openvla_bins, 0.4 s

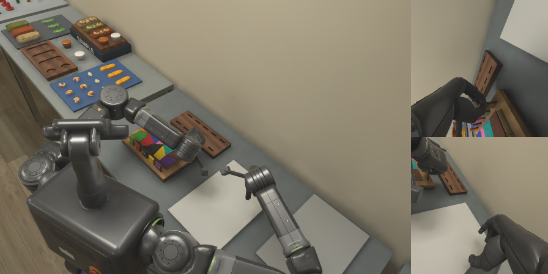R 153 178 1048, -7 68 73, 30 -68 67, 34, tips 15 13 124, 15 81 126, 6 43 74, -10 40 66, -22 39 60. L -70 34 1222, -48 18 86, -70 51 -50, 2, tips 15 -38 124, 24 -54 126, 6 -56 125, -10 -42 56, -22 -42 51. Base. Camera 986, 6 -69 -73

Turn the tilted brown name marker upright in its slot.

128 128 128 128 128 128 91 128 128 128 128 128 128 128 128 128 128 128 128 128 128 128 128 133 133 128 128 128 0 128 128 128 128 128 128 128 128 128 128 128 128 128 128 128 128 128 128
